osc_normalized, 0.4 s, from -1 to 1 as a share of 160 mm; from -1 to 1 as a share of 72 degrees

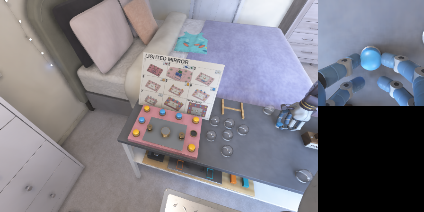R 833 -311 25, 0 0 -100, 100 8 0, 25, tips 18 -20 147, 18 21 147, -18 17 147, -18 -17 147. Base. Camera 246 211 672, 62 18 -76, 28 -96 0

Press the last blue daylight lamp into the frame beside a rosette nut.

[-0.002, -0.001, 0.006, 0.000, 0.000, 0.000, 0.89, 0.000, 0.137, -0.075, 0.000, -0.193, -0.118, 0.000, -0.177, -0.109, 0.000, 0.176, -0.109, 0.000, 0.000, 0.000]
